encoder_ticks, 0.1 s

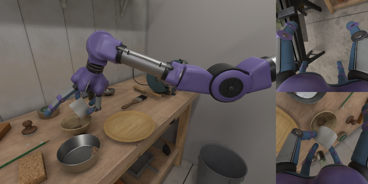R joints 59 0 49 24 -100 59, 878 -296 127, 42 -13 -90, 78 -46 43, 68, tips 0 -38 179, 140 0 161, -1 50 181, -32 0 179. L joints 16 109 134 -115 92 -66, 466 413 332, 41 15 -90, 15 -98 -10, 195, tips 0 110 179, 110 0 179, 0 -110 179, -110 0 179. Camera 565 177 402, 16 -91 -38, -98 -18 1
2722,2052,2604,2320,909,2720,68,0,-38,179,140,0,161,-1,50,181,-32,0,179,2235,3291,3569,737,3096,1292,195,0,110,179,110,0,179,0,-110,179,-110,0,179

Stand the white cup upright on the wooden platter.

2784,2024,2494,2230,927,2673,53,0,-24,174,140,0,160,-1,30,175,-32,0,178,2236,3288,3569,736,3097,1291,195,0,110,179,110,0,179,0,-110,179,-110,0,179
